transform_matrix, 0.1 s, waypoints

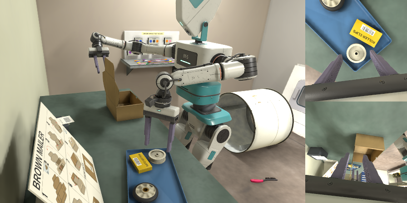R 558 -311 198, 2 71 -71, -100 3 0, 41. L 522 411 69, 8 7 -99, 61 -79 0, 84. Base. Camera 883 1075 554, -41 -83 -37, -90 43 4
right matrix: -0.017 -1.000 0.019 0.558 -0.707 0.025 0.706 -0.311 -0.707 -0.002 -0.708 0.198; gripper: 0.041
left matrix: 0.786 0.613 0.082 0.522 0.609 -0.790 0.066 0.411 0.105 -0.002 -0.994 0.069; gripper: 0.084
base: 0.000 0.000 0.000

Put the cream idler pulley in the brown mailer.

right matrix: -0.012 -1.000 0.017 0.559 -0.710 0.021 0.704 -0.312 -0.705 -0.003 -0.710 0.198
left matrix: 0.791 0.606 0.080 0.523 0.603 -0.795 0.063 0.411 0.102 -0.002 -0.995 0.020
